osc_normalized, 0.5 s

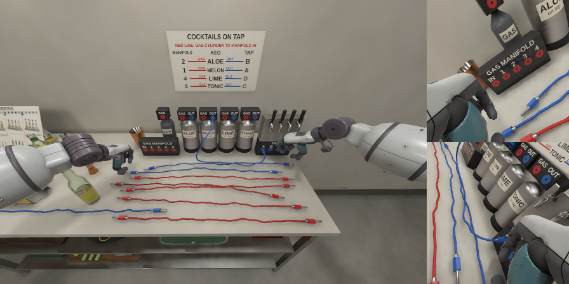R 734 -382 103, 10 -5 -99, 68 74 3, 14, tips 24 34 134, 26 83 135, 9 54 93. L 667 415 90, 4 5 -100, -100 -4 -5, 14, tips 24 -34 133, 26 -82 135, 9 -54 93. Base. Head 0 38. Camera 196 0 608, 79 0 -61, 0 -100 0

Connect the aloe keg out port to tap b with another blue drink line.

[-0.134, 0.159, -0.088, 0.087, 0.103, -0.853, 0.76, 0.000, 0.000, 0.000, 0.000, 0.000, 0.000, 0.000, 0.000, 0.000, 0.141, 0.122, -0.042, 0.061, 0.070, 0.049, 0.77, 0.000, 0.000, 0.000, 0.000, 0.000, 0.000, 0.000, 0.000, 0.000, 0.000, 0.000, 0.000, 0.000, 0.000]
